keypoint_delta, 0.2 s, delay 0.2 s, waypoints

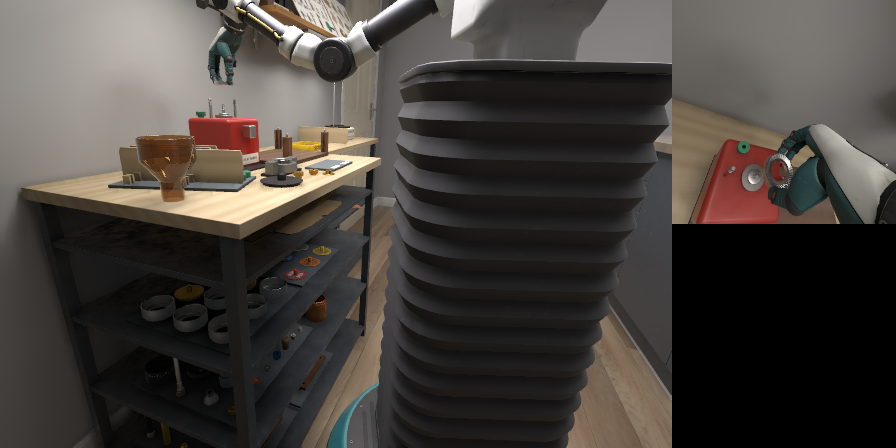R -331 -72 1081, 1 100 2, -73 0 69, 45, tips 14 17 124, 24 76 125, 6 77 126, -10 43 56, -22 41 51. Base. Camera 1025, 1 32 95, 100 -2 0

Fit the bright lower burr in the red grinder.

R494570497488499511509499490t506545483i497476494m500476491r500500500l501499501 B500500500
